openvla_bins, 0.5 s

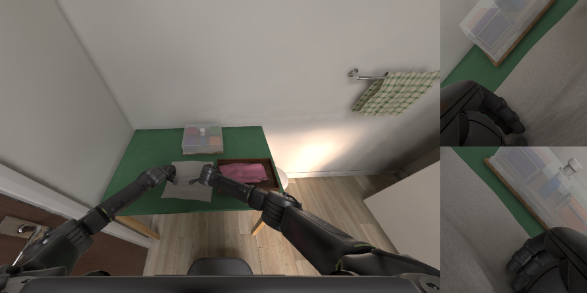R -67 163 797, 3 64 77, -12 -76 64, 40, tips 12 4 104, 18 64 105, 3 50 105, -10 50 102, -24 51 92. L -256 165 797, -4 64 77, -8 76 -64, 9, tips 14 -35 100, 18 -50 104, 3 -62 104, -11 -56 102, -23 -58 92. Base. Head 0 49. Camera 719, 0 -66 -75

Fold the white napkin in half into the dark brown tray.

128 128 128 128 128 128 0 129 138 125 128 118 126 128 121 127 128 121 128 128 122 128 128 128 128 129 128 128 1 128 123 127 128 133 128 128 132 128 128 132 128 128 132 128 128 128 128 128 128
